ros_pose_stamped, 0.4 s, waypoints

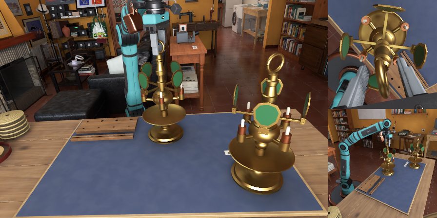R 552 387 1227, 0 0 -100, 99 -14 0, 45. Base. Camera 1294 641 1405, -83 -29 -47, -28 96 -8
pose: {position: {x: 0.5523, y: 0.3874, z: 1.2270}, orientation: {x: 0.757, y: 0.654, z: -0.001, w: 0.001}}
gripper: {position: 0.0448}
base: {forward: 0.0000, left: 0.0000, turn_left: 0.000}

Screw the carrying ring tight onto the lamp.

pose: {position: {x: 0.5513, y: 0.3862, z: 1.2276}, orientation: {x: 0.452, y: 0.892, z: -0.002, w: 0.001}}
gripper: {position: 0.0678}
base: {forward: 0.0001, left: -0.0001, turn_left: 0.000}
